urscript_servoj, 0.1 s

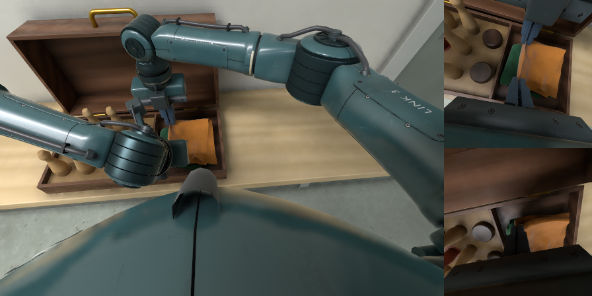R joints 83 -6 -88 63 82 -90 67, 479 96 911, 0 -1 -100, 3 -100 1, 2. L joints 91 30 -111 138 42 -90 115, 371 95 913, 58 2 -81, 2 -100 -1, 3. Torso joints 389. Base. Head -5 55. Camera 101 -6 1306, 57 -5 -82, -9 -100 0
servoj([1.4420, -0.1127, -1.5326, 1.0922, 1.4326, -1.5690, 1.1692]) # right
rq_move(250) # right
servoj([1.5941, 0.5322, -1.9443, 2.4055, 0.7383, -1.5694, 2.0001]) # left
rq_move(247) # left
set_torso([0.389])
set_base([0.000, 0.000, 0.0000])
set_head([-0.0888, 0.9602])

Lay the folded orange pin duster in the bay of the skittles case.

servoj([1.4284, -0.1421, -1.5394, 1.0536, 1.4213, -1.5551, 1.1610]) # right
rq_move(255) # right
servoj([1.5810, 0.5604, -1.9699, 2.4101, 0.6998, -1.5526, 1.9937]) # left
rq_move(243) # left
